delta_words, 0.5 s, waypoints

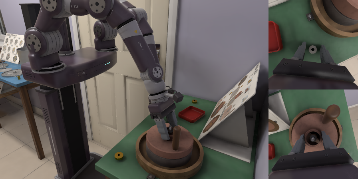R 124 415 553, 30 92 -25, -64 0 -77, 56. L 132 496 751, 17 90 -39, -92 0 -39, 50. Base. Camera 515, -1 41 91, 100 1 0

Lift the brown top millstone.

R up 54 tipaway 0 close 10 L left 1 tipaway 0 B500500500
